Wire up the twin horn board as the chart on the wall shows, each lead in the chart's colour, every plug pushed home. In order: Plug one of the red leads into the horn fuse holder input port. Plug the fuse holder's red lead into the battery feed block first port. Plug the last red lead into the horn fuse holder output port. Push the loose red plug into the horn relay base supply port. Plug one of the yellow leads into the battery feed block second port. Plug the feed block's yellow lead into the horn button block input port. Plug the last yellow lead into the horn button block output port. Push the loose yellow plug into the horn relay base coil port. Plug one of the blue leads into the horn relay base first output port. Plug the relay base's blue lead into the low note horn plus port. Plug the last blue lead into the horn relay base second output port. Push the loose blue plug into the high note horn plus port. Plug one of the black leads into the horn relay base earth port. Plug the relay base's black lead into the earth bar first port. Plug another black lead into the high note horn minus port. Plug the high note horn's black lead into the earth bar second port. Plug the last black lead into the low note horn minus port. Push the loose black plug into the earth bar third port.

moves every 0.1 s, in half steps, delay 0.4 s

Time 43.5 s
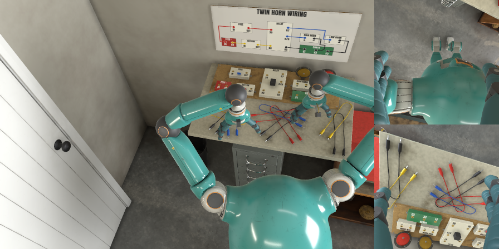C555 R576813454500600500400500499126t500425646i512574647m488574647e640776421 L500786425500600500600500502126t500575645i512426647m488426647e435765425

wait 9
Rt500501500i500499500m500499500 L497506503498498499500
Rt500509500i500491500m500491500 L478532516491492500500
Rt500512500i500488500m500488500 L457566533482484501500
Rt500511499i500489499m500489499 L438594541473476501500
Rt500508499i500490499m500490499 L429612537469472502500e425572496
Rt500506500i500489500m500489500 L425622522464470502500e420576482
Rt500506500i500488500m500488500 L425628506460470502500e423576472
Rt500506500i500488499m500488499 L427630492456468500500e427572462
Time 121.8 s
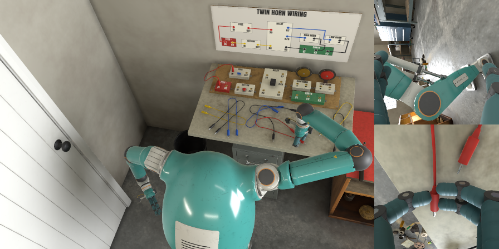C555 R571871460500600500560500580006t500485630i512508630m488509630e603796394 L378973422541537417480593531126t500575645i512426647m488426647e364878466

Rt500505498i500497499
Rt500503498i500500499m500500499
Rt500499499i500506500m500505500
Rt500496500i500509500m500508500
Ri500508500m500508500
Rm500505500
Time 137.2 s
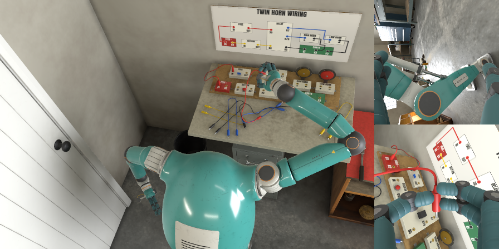C555 R530800517468536588549427548004t500488630i512508631m488510631e600796416 L378973422541537417480593531126t500575645i512426647m488426647e364878466

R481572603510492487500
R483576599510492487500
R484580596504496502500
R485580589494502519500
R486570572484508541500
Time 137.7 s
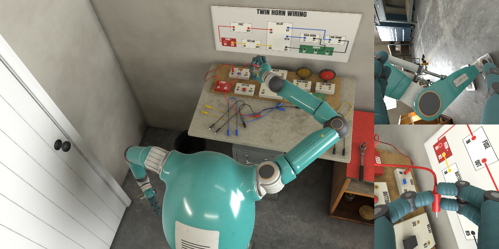C555 R525818546465532588542422546004t500488630i512508631m488510631e592807438 L378973422541537417480593531126t500575645i512426647m488426647e364878466

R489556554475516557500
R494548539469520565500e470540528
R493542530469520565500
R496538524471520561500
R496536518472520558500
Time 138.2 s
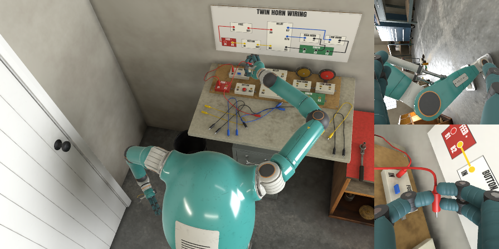C555 R520838568460531586555433549004t500488630i512508631m488510631e580820453 L378973422541537417480593531126t500575645i512426647m488426647e364878466

R497526512476518549500
R497520507482514536500
R498510504491508520500
hold
hold
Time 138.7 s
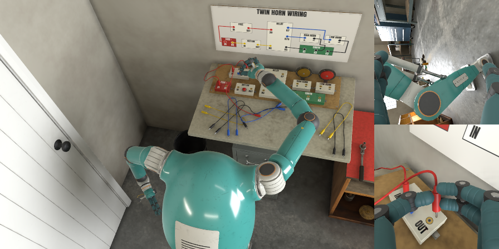C555 R519849575458531585587489547004t500488630i512508631m488510631e575830457 L378973422541537417480593531126t500575645i512426647m488426647e364878466

hold
R500508500501498498500t500506496i500495497
R502516501502498496500t500505497i500495498m500495498
R501518503i500496498
R498514504
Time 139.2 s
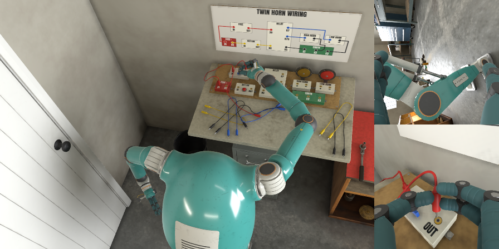C555 R518851575458531585590503543004t500488630i512508631m488510631e574832457 L378973422541537417480593531126t500575645i512426647m488426647e364878466

R498512504
R499512502
R502506496
R502504490t500504498m500495498
R505504489
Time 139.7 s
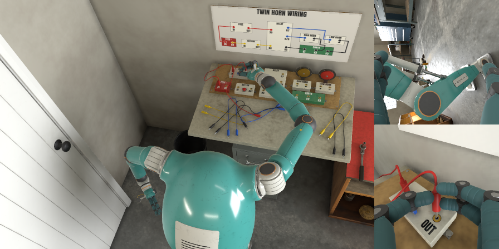C555 R518854576458531585590501544004t500488630i512508631m488511631e573834458 L378973422541537417480593531126t500575645i512426647m488426647e364878466

R505504489
R505506489
R506506487m500496497
R506506487
R505506489
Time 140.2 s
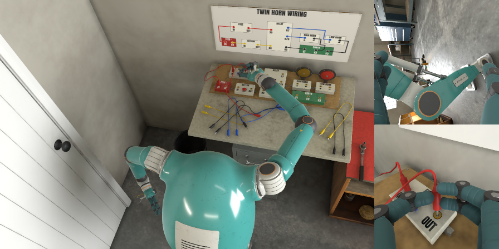C555 R519855575458531585590501544004t500488630i512508631m488511632e575835456 L378973422541537417480593531126t500575645i512426647m488426647e364878466

hold
hold
R501506498
hold
Rt500507496m500495498
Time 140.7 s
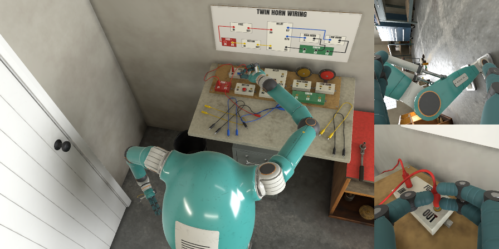C555 R520855572458530585590501544004t500488630i512508630m488510631e577835454 L378973422541537417480593531126t500575645i512426647m488426647e364878466

R502512501497500503500t500511493i500492496m500491496
R501518503495500507500t500516488i500488493m500487492
R501524503i500487492
R500524500t500517488m500486492
R500528500496500498500
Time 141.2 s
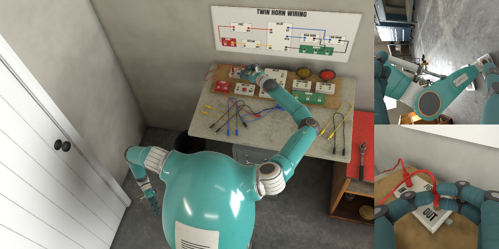C555 R520855572458530585590501544004t500488630i512508631m488510631e577835454 L378973422541537417480593531126t500575645i512426647m488426647e364878466

R500532500
R500538500495500498500
R500542500
hold
R500532500
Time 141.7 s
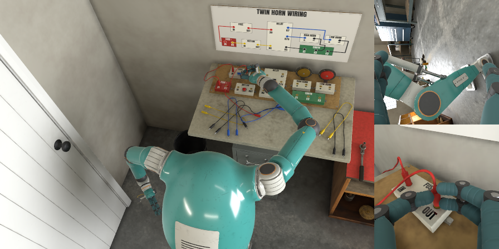C555 R520856572457530585590504544004t500488630i512508631m488510631e577836455 L378973421541537417480593531126t500575645i512426647m488426647e364878466

R500520500
R500508500497500501500
R499506502
hold
hold
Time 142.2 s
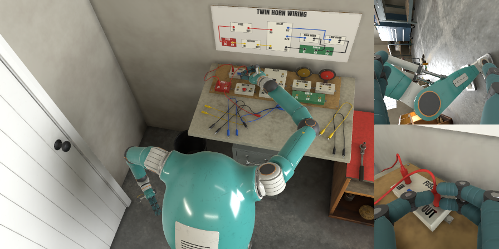C555 R520857572457530585590504544004t500488630i512508631m488510631e577836455 L378973421541537417480593531126t500575645i512426647m488426647e364878466

Rt500509494i500493496m500492496
Rt500499500i500499500m500499500
Rt500498500i500501500m500501500
Rt500497500i500503500m500503500
R498504499t500496500i500505500m500505500
R500504500t500494500i500510501m500507500
Ri500511501
Rt500498499i500510501
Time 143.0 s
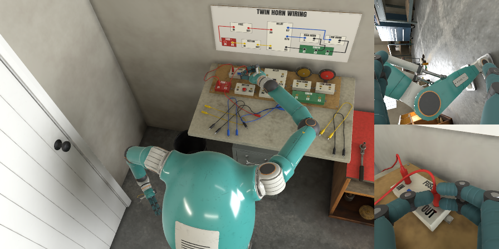C555 R520857572456531585590505544005t500487630i512508630m488510631e577836455 L378973422541537417480593531126t500575645i512426647m488426647e364878466

Ri500503500m500501499
Ri500499500
hold
hold
Ri500499500
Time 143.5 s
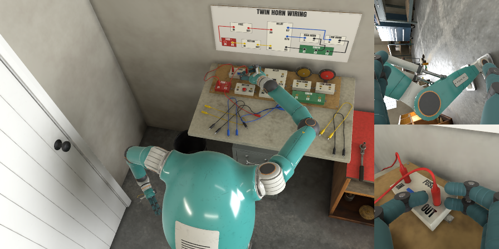C555 R520858572456531585590505544021t500481630i512520631m488518631e577836455 L378973422541537417480593531126t500575645i512426647m488426647e364878466

hold
R501496498
R502488495e508486497
R507478488
R511470481
R513464464496498494500
R513468445489496484500
R512474427483494473500
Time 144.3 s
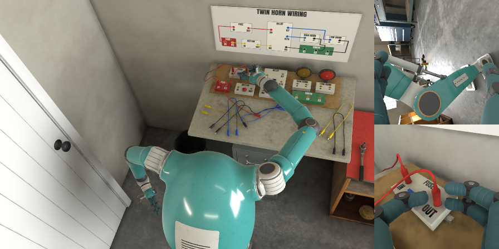C555 R520856571456531585590505544019t500481629i512518630m488517630e579834454 L378973422541537417480593531126t500575645i512426647m488426647e364878466

R508486416475492463500
R506496413470488458500
R504502412468486458500
R504508412466484459500
R501512413465482461500
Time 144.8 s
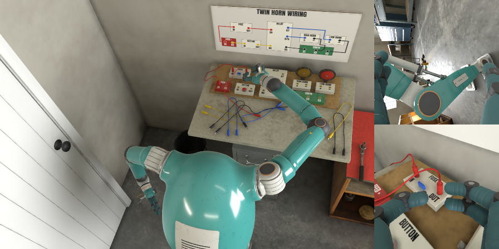C555 R524848557459544580588496547019t500481629i512518630m488517630e587823446 L378973422541537417480593531126t500575645i512426647m488426647e364878466

R498516414464480462500
R498518416462478462500
R497518418461476463500e482464512
R495522421462476468500
R495526426461474470500
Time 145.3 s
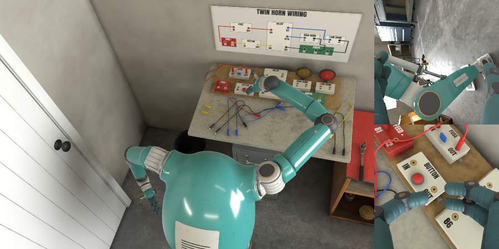C555 R525851533473577557576480562019t500481629i512518630m488517630e589810443 L378973422541537417480593531126t500575645i512426647m488426647e364878466

R497530433458474471500
R496534444463478475500
R497534462471482481500
R500528476481488489500
hold
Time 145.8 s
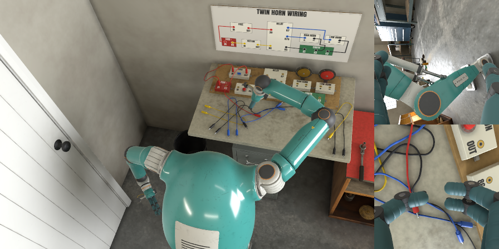C555 R525857511492597523553485583019t500481629i512518630m488517630e583804447 L378973422541537417480593531126t500575645i512426647m488426647e364878466

R501502498498500499500
hold
hold
R499522502503504497500
R499540502506506496500
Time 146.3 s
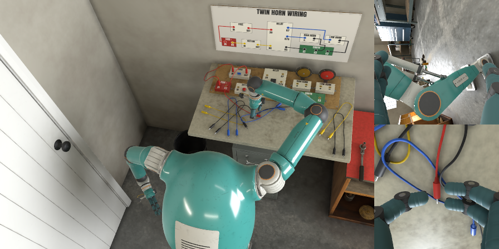C555 R525864503502600505542495591019t500481629i512518630m488517630e580805451 L378973422541537417480593531126t500575645i512426647m488426647e364878466

R498540499505504498500
R498528499
R500520500
R500514500
hold
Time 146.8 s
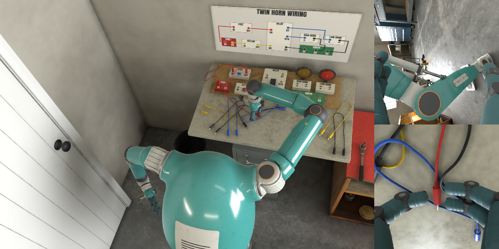C555 R525870504504600507545492589019t500481629i512518630m488517630e580808452 L378973422541537417480593531126t500575645i512426647m488426647e364878466

hold
Rt500500502
Rt500504501i500495500m500495500
hold
Ri500495500
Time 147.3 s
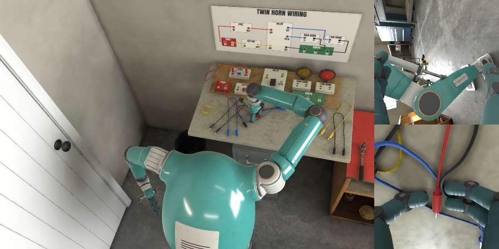C555 R525872504504600508545491589019t500482628i512518630m488518630e580809452 L378973422541537417480593531126t500575645i512426647m488426647e364878466

Rt500503501i500495500m500495500
R502508501i500495500
Rt500498501i500495500m500495501
Ri500494499m500495500
Ri500494499m500495500
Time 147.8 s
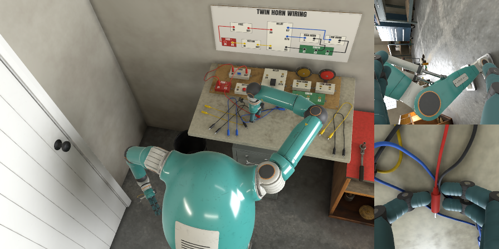C555 R524872504504600508545491589011t500485629i512512631m488514630e580809452 L378973421541537417480593531126t500575645i512426647m488426647e364878466

Ri500494499m500501500
Rt500501500i500499499m500499500
Rt500503499i500497498m500498499
Rt500505499i500496498m500497499
Ri500496498
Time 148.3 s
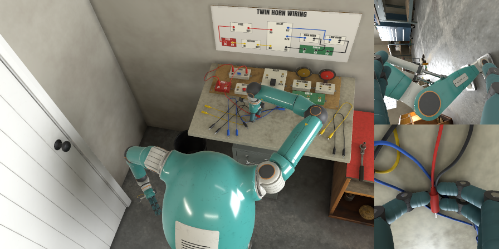C555 R525872504504600508545491589008t500483629i512508631m488510630e580809452 L378973422541537417480593531126t500575645i512426647m488426647e364878466

hold
hold
hold
R501506498
R501496498
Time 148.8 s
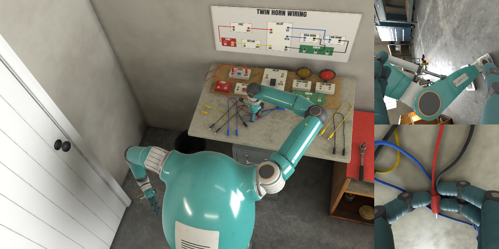C555 R525872504504600508545491589007t500485628i512509631m488510630e580809452 L378973422541537417480593531126t500575645i512426647m488426647e364878466

R499486497e498484499
R500474500i500495498m500497499
R500474500m500497499
R500486500
Rt500504498m500497499
hold
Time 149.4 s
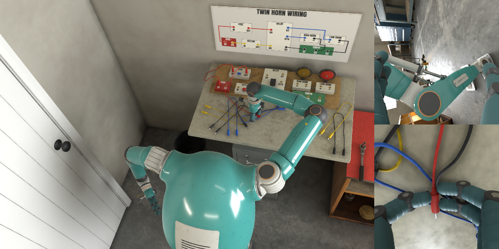C555 R525869504504600508545491589007t500485629i512509631m488509630e580806451 L378973422541537417480593531126t500575645i512426647m488426647e364878466

hold
R517502492497500501500
R532504481495500502500
R541504476495500502500
R541504476494500504500
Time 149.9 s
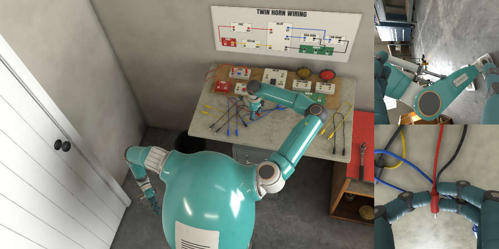C555 R525867504504600508545491589006t500485629i512509632m488509630e580806451 L378973422541537417480593531126t500575645i512426647m488426647e364878466

R540504478492500503500t500504499
R539502480492500503500
R540502478495502502500
R537506479495502502500
R523514488
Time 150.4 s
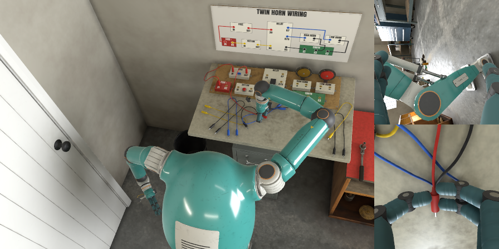C555 R534868498501600503545497589006t500485629i512507631m488509630e587807444 L378973422541537417480593531126t500575645i512426647m488426647e364878466

R508520497
R500516500
hold
hold
hold
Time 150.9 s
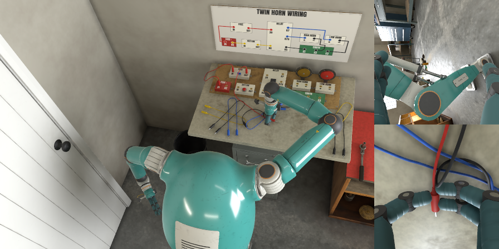C555 R542871495500600499546501589005t500485630i512507631m488509630e591808439 L378973422541537417480593531126t500575645i512426647m488426647e364878466

R500508500
R500514500t500501499i500502499m500501500
R501512498t500499500i500507500m500505501
R500512500t500498501i500508501m500506501
Rt500497501i500508501m500506501
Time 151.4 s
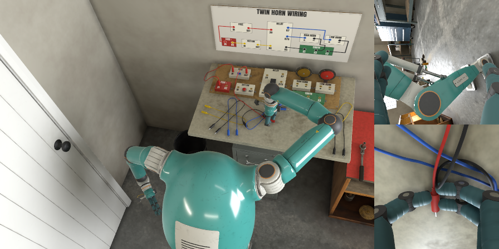C555 R542872495500600499546501589005t500486630i512507631m488509630e591808439 L378973422541537417480593531126t500575645i512426647m488426647e364878466

R502510501i500508502m500506502
Rt500497502i500507502m500506502
Rt500497502i500507502
Ri500506503m500506503
Rt500504502i500499502m500498502
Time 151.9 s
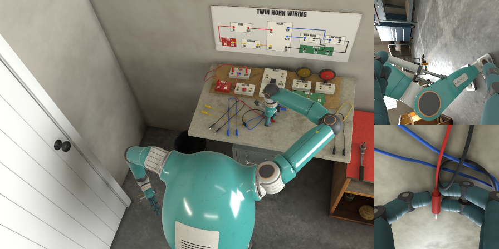C555 R541872495500600499546501589011t500485628i512513629m488513629e591809439 L378973421541537417480593531126t500575645i512426647m488426647e364878466

Ri500497502
Rt500504501m500496501
Rt500499501i500496501m500495501
Rt500499500i500500501m500499500
R501512498497498501500t500501498i500499499m500499499
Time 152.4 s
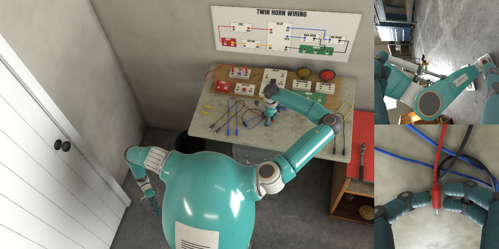C555 R542872495500600500546500589010t500487629i512515630m488514630e591809439 L378973421541537417480593531126t500575645i512426647m488426647e364878466

Rt500503498i500499499m500499499
hold
hold
hold
hold
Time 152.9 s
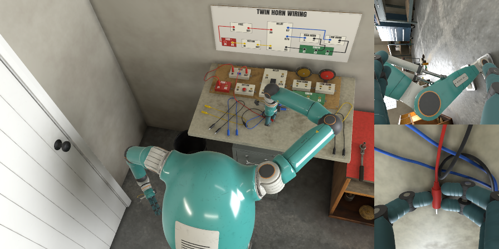C555 R542872495500600499545501589009t500487628i512514629m488512629e591809439 L378973422541537417480593531126t500575645i512426647m488426647e364878466

hold
R499506497
R499498497
R499486497
R501474498
R500474500m500498499e500484496
R500486500e499486497
Rt500502500
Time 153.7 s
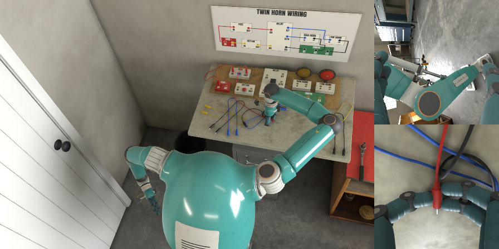C555 R541871495500600499545501589008t500488628i512514630m488513630e591808439 L378973422541537417480593531126t500575645i512426647m488426647e364878466

Ri500498499
hold
Rm500497499
hold
Ri500497499
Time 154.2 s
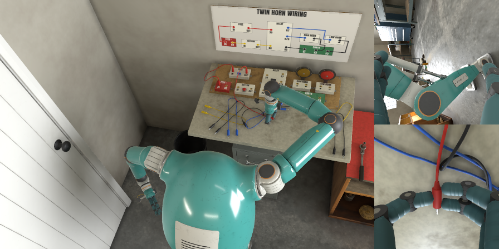C555 R542868494500600499545501589008t500488629i512514630m488513630e591806439 L378973422541537417480593531126t500575645i512426647m488426647e364878465

R505502498
R510506493503500499500t500503499
R510514493
R503522497
R500518500
